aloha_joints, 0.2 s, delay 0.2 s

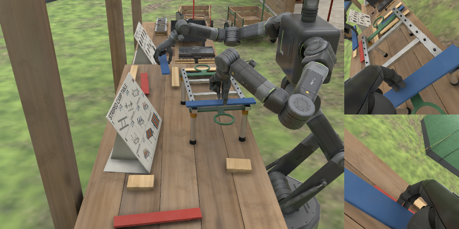R joints 58 41 -38 71 50 -69 10, 635 -356 981, 2 -1 -100, 100 7 2, 40, tips 15 19 124, 23 74 125, 6 74 125, -10 43 56, -22 42 51. L joints 57 56 -40 110 99 -91 -38, 388 229 1047, 0 11 -99, -6 99 11, 59, tips 15 -10 125, 24 -83 126, 7 -84 126, -10 -40 66, -21 -39 59. Torso joints 342. Base. Camera 617 1492 1717, -1 -86 -51, -100 2 -1
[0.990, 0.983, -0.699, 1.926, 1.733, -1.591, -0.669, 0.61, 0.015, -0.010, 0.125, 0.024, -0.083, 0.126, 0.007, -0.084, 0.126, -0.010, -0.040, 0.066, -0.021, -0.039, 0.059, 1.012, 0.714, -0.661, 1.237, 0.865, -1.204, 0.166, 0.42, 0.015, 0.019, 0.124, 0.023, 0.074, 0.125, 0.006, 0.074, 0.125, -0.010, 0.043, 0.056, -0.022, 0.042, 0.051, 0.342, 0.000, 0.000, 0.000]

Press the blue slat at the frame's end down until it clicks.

[0.990, 0.983, -0.699, 1.925, 1.732, -1.591, -0.670, 0.62, 0.015, -0.010, 0.125, 0.024, -0.084, 0.126, 0.006, -0.084, 0.126, -0.010, -0.040, 0.066, -0.021, -0.040, 0.059, 1.072, 0.760, -0.656, 1.527, 1.082, -1.420, 0.067, 0.26, 0.016, 0.036, 0.120, 0.023, 0.065, 0.124, 0.006, 0.066, 0.123, -0.010, 0.044, 0.056, -0.021, 0.041, 0.052, 0.342, 0.000, 0.000, 0.000]
